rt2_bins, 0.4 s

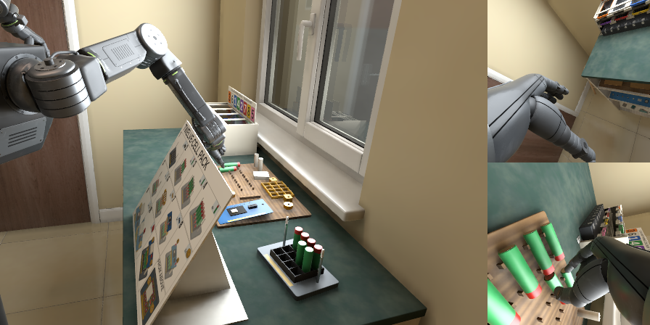R 565 -383 44, 31 -36 -88, 76 65 0, 15, tips 13 20 104, 13 59 105, 6 37 62, -8 34 56, -18 33 50. L 446 229 348, 0 0 -100, -100 0 0, 81, tips 13 10 103, 18 -89 104, 3 -90 105, -11 -90 102, -24 -88 86. Base. Camera -478 -746 500, 90 24 -38, 28 -96 6

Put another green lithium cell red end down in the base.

0 128 128 116 128 128 127 208 128 128 128 128 128 128 128 128 128 128 128 128 128 128 128 128 128 128 128 128 128 0 128 128 128 128 128 128 128 128 128 128 128 128 128 128 128 128 128 128
